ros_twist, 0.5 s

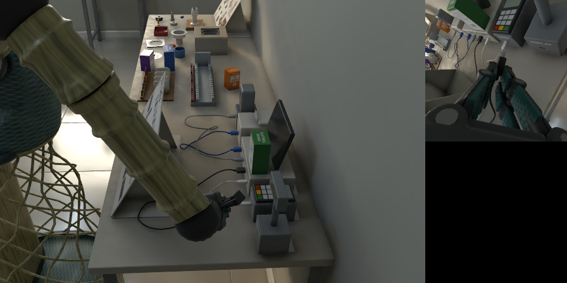R 673 -411 151, 24 75 -61, 15 -65 -74, 10. Base. Camera 612 -1124 853, 5 82 -58, 100 -5 1

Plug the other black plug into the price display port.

twist: {linear: {x: 0.051, y: -0.005, z: -0.063}, angular: {x: 0.97, y: 0.22, z: -0.03}}
gripper: {position: 0.006}
cmd_vel: {linear: {x: 0.000, y: 0.000}, angular: {z: 0.000}}
